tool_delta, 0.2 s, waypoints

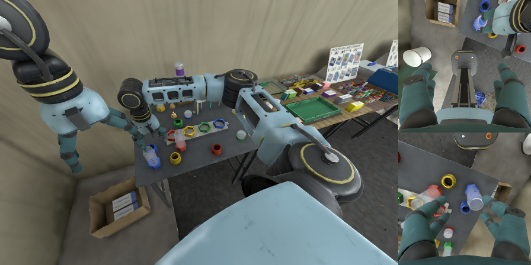R -187 432 327, 0 100 0, -78 0 -63, 60, tips 19 -38 131, 19 38 131, -19 38 131, -19 -38 131. L -206 246 176, 0 100 0, 78 0 63, 112, tips 19 66 131, 19 -66 131, -19 -66 131, -19 66 131. Base. Camera 630, 0 76 65, 100 0 0

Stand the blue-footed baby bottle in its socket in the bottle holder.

R481528521500500500501t500500500i500501500m500501500r500500500 L501499500500500500500
